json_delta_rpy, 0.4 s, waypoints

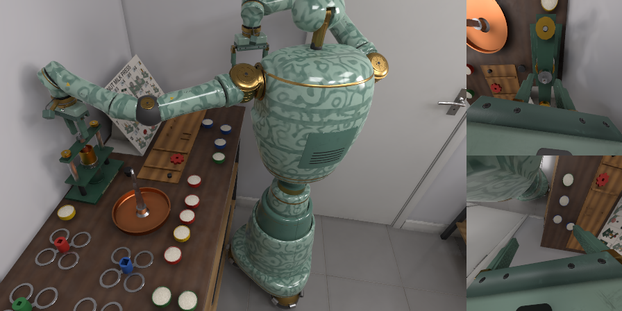R 236 159 374, 0 -2 -100, 0 100 -2, 110. L 135 793 239, 1 -3 -100, 64 77 -2, 40. Base. Camera -792 538 892, 71 -23 -67, -28 -96 4

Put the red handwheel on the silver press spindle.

{"right": {"position": {"x": -0.1, "y": -0.3, "z": 0.1}}, "left": {"position": {"x": 6.4, "y": -55.2, "z": 16.0}, "rotation": {"roll": 3.0, "pitch": 3.1, "yaw": 2.3}, "grip": 0.45}, "base": {"forward": 0.0, "left": -0.1, "turn_left": 0.0}}
